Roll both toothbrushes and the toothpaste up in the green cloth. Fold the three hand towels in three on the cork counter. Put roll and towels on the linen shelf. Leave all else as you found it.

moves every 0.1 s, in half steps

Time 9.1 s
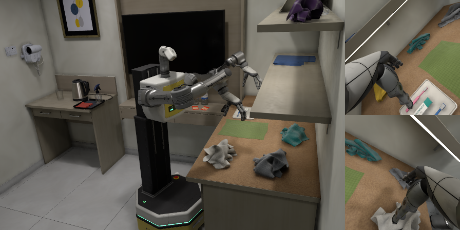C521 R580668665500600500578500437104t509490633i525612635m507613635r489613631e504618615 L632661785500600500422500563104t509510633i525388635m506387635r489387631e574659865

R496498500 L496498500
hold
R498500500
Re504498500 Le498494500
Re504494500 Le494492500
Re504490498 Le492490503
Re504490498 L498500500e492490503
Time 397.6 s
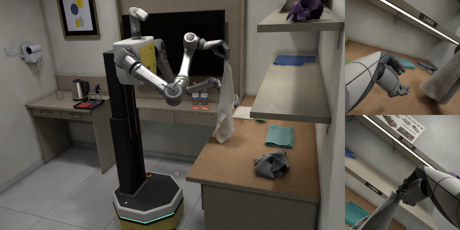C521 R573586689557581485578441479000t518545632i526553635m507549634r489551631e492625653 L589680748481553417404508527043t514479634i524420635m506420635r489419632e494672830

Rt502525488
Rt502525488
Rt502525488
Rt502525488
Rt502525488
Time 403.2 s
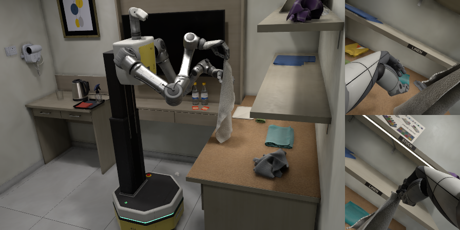C521 R573586689557581485578441479000t518545632i526553635m507549634r489551631e492625653 L580635726514550415401501484030t515473634i524426635m506426635r489425632e502671814

Rt502525488 L494464450498482502500e552476474
Rt502525488 L496468452500486500500e548476470
Rt502525488 L497476456500490500500e544476477
Rt502525488 L497484460500492500500e543476485
Rt502525488 L501492466e533482487
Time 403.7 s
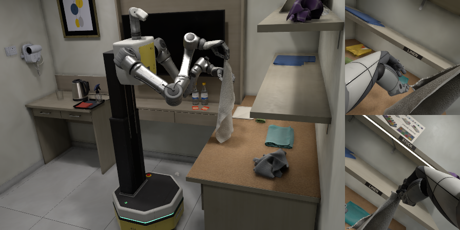C521 R573586689557581485578441479000t518545632i526553635m507549634r489551631e492626653 L580630714523550417404500473030t515473634i524426635m506426635r489425632e513665808

Rt502525488 L504500468e517488483
Rt502525488 L504508470e505496482
Rt502525488 L504512470e511492489
Rt502525488 L506516469e522486502
Rt502525488 L508520471e522488502
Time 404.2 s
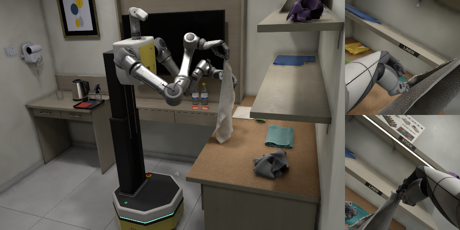C521 R573586689557581485578441479000t518545632i526553635m507549634r489551631e492625653 L582632707523550417404500473030t515473634i524426635m506426635r489425632e517663805

Rt502525488 L506518475e510494495
Rt502525488 L504518480e501498490
Rt502525488 L503512484
Rt502525488 L501508490
Rt502525488 L500504494
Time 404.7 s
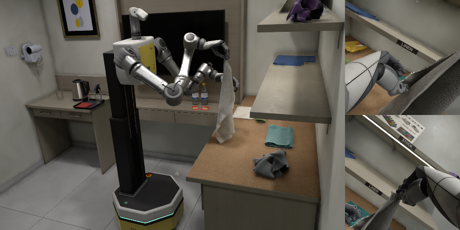C521 R573586689557581485578441479000t518545632i526553635m507549634r489551631e492625653 L584637702523550417404500473030t515473634i524426635m506426635r489425632e518662803

Rt502525488
Rt502525488
Rt502525488
Rt502525488
Rt502525488
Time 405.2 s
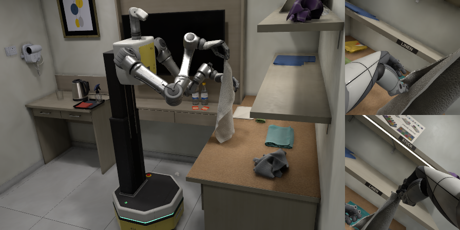C521 R573586689557581485578441479000t518545632i526553635m507549634r489551631e492625653 L584637701523550417404500473030t515473634i524426635m506426635r489425632e518662803

Rt502525488
Rt502525488 L498498502
Rt502525488
Rt502525488
Rt502525488
